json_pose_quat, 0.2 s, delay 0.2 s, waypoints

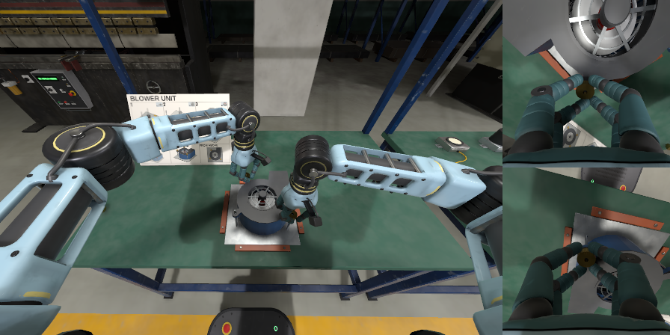R 375 -120 109, 0 -1 -100, -20 98 -1, 7, tips 19 -13 129, 19 10 130, -19 12 130, -19 -7 128. L 524 20 109, -1 0 -100, -79 62 0, 6, tips 19 11 128, 19 -12 130, -19 -2 126, -19 12 130. Base. Head 0 46. Camera 135 -1 550, 69 0 -72, 0 -100 0
{"right": {"position": [0.375, -0.120, 0.109], "rotation": [0.001, -0.101, 0.995, -0.003], "gripper": 0.007, "thumb": [0.019, -0.013, 0.129], "index": [0.019, 0.010, 0.130], "middle": [-0.019, 0.012, 0.130], "ring": [-0.019, -0.007, 0.128]}, "left": {"position": [0.524, 0.020, 0.109], "rotation": [0.002, 0.438, -0.899, -0.002], "gripper": 0.006, "thumb": [0.019, 0.011, 0.128], "index": [0.019, -0.012, 0.130], "middle": [-0.019, -0.002, 0.126], "ring": [-0.019, 0.012, 0.130]}, "base": [0.000, 0.000, 0.000], "head": [0.000, 0.800]}

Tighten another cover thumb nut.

{"right": {"position": [0.375, -0.120, 0.110], "rotation": [-0.002, -0.071, 0.997, -0.002], "gripper": 0.036, "thumb": [0.018, -0.026, 0.131], "index": [0.019, 0.027, 0.131], "middle": [-0.019, 0.026, 0.131], "ring": [-0.019, -0.028, 0.131]}, "left": {"position": [0.524, 0.019, 0.110], "rotation": [0.002, 0.406, -0.914, -0.001], "gripper": 0.037, "thumb": [0.018, 0.026, 0.131], "index": [0.019, -0.027, 0.131], "middle": [-0.019, -0.027, 0.131], "ring": [-0.019, 0.025, 0.131]}, "base": [0.000, 0.000, -0.001], "head": [0.003, 0.800]}
